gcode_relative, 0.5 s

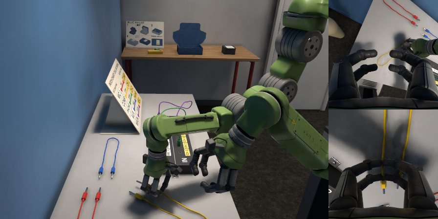R 569 -13 16, 0 -1 -100, 56 83 0, 0, tips 18 -8 131, 18 6 132, -18 8 130, -18 -9 130. L 459 167 210, 49 -5 -87, 34 -91 25, 23, tips 18 20 130, 18 -20 130, -18 -20 131, -18 20 131. Base. Camera 605 718 678, -7 -90 -43, -100 6 3

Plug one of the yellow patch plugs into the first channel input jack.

T1 G91 G1 X0.5 Y-0.2 Z24.9
T1 M100 (thumb) 0.0 1.9 -1.1
T1 M100 (index) 0.0 -4.0 -3.0
T1 M100 (middle) 0.0 -4.0 -2.0
T1 M100 (ring) 0.0 3.9 -2.0
